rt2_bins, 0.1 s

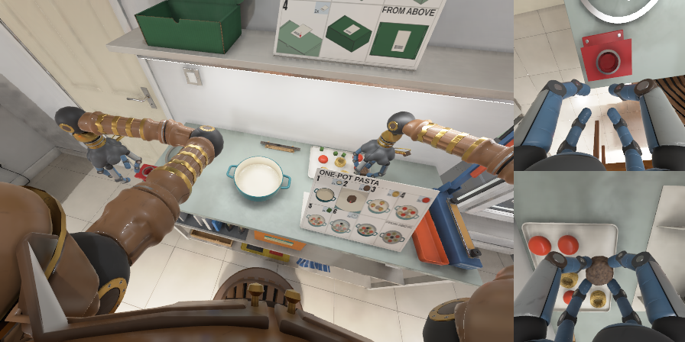R 707 -425 105, 0 0 -100, -65 76 0, 49, tips 0 -33 179, 35 0 178, 0 36 179, -35 0 179. L 475 647 171, 0 0 -100, 50 -87 0, 54, tips 0 37 179, 36 0 179, 0 -36 179, -36 0 179. Base. Camera 110 9 819, 58 9 -81, 15 -99 0

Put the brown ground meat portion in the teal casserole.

0 131 146 134 128 128 128 210 128 128 128 128 128 128 128 128 128 128 128 128 128 128 128 128 128 128 184 128 128 128 128 128 128 128 128 128 128 128 128 128 128 128
